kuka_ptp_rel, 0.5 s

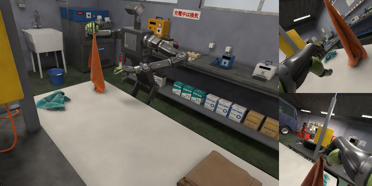R joints 76 48 -49 134 42 -58 70, 455 -41 1288, 49 60 -64, 68 20 71, 0, tips 16 37 122, 21 47 125, 5 43 123, -12 47 122, -28 84 110. L joints -32 79 4 129 25 4 41, 396 217 1004, 46 -46 -76, -60 47 -65, 62, tips 15 -8 124, 21 -86 125, 4 -86 125, -13 -86 122, -27 -86 110. Torso joints 474. Base. Camera 1199 1222 1549, -64 -61 -47, -72 69 8

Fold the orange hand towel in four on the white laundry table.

R: PTP_REL {A1 2.27, A2 -1.17, A3 1.13, A4 -1.27, A5 0.84, A6 -0.41, A7 -0.56}
L: GRIP(62.6)
